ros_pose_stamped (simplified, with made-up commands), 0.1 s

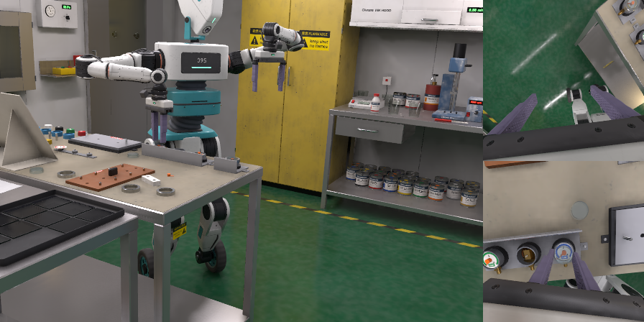R 340 -284 66, 0 0 -100, -97 -26 0, 43. L 382 219 272, 0 0 -100, 0 -100 0, 128. Base. Camera 2217 -1032 512, -82 51 -25, 51 86 5
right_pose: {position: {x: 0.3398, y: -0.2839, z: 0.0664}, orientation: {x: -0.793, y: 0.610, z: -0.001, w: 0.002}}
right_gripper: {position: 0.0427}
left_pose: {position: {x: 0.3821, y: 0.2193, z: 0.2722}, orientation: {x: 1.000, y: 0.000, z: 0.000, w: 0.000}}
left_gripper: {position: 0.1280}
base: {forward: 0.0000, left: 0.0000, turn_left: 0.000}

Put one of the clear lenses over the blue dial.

right_pose: {position: {x: 0.3385, y: -0.2844, z: 0.0619}, orientation: {x: -0.793, y: 0.610, z: 0.002, w: 0.002}}
right_gripper: {position: 0.0349}
left_pose: {position: {x: 0.3820, y: 0.2193, z: 0.2722}, orientation: {x: 1.000, y: 0.000, z: 0.000, w: 0.000}}
